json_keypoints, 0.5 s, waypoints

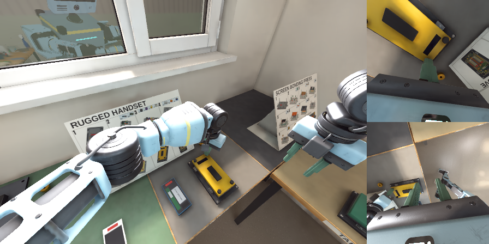R 359 -318 226, 0 0 -100, -88 -48 0, 40. L 532 -127 53, 1 -1 -100, 62 78 0, 0. Base. Head -3 41. Camera 187 -3 539, 75 -4 -66, -5 -100 0
{"right": {"points": [358.2, -318.5, 346.5, 385.0, -303.9, 226.6, 332.5, -332.8, 226.3]}, "left": {"points": [531.1, -126.1, 173.4, 537.9, -119.0, 53.4, 525.5, -134.7, 53.4]}, "base": [0.0, 0.0, 0.000], "head": [-0.050, 0.720]}

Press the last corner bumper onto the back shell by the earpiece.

{"right": {"points": [360.5, -319.2, 344.8, 387.2, -304.1, 225.0, 335.0, -333.4, 224.6]}, "left": {"points": [533.0, -127.3, 171.4, 538.0, -118.9, 51.4, 525.6, -134.6, 51.5]}, "base": [0.1, 0.1, 0.000]}
